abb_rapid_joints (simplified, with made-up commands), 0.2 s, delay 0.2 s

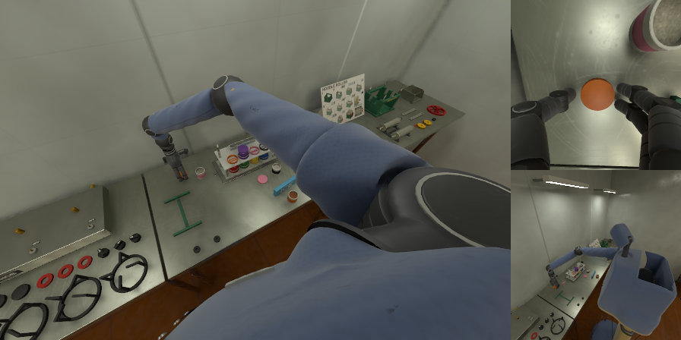R joints 81 4 -117 54 -61 8 -35, 909 10 22, 0 0 -100, -100 2 0, 66, tips 0 -44 176, 15 44 178, -15 44 178. Torso joints 934. Base. Head -30 52. Camera 125 -41 892, 53 -31 -79, -50 -86 0
MoveAbsJ [80.6,4.5,-117.4,54.3,-61.5,7.8,-34.6], v10, fine, tool0;
g_MoveTo 65.7;
Set_thumb [0.0,-44.5,176.5];
Set_index [15.2,43.6,178.0];
Set_middle [-15.2,43.8,178.0];
Set_torso [934.2];
Set_base [0.0,0.0,0.0];
Set_head [-30.3,52.0];

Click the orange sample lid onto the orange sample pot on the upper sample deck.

MoveAbsJ [80.5,4.5,-117.5,54.3,-61.3,7.7,-34.6], v10, fine, tool0;
g_MoveTo 56.9;
Set_thumb [0.0,-39.9,176.4];
Set_index [15.2,38.3,177.9];
Set_middle [-15.2,38.3,177.8];
Set_head [-30.2,52.0];
